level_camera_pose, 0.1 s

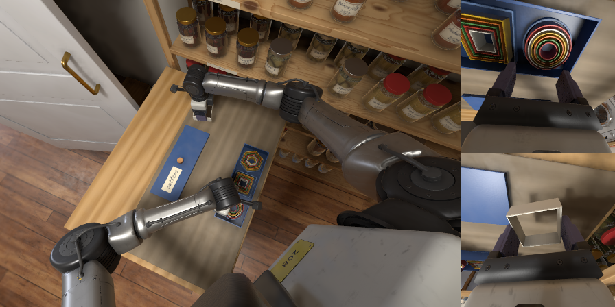R -111 700 423, -1 100 1, 9 -1 100, 74. L -17 713 62, 0 100 0, -41 0 -91, 73. Base. Camera 795, 0 95 32, 100 0 0
R472675356499600501509499600074 L496678266500600500459500409073 B500500500

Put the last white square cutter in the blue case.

R478674346500600500513500599061 L487678273500600500457500410039
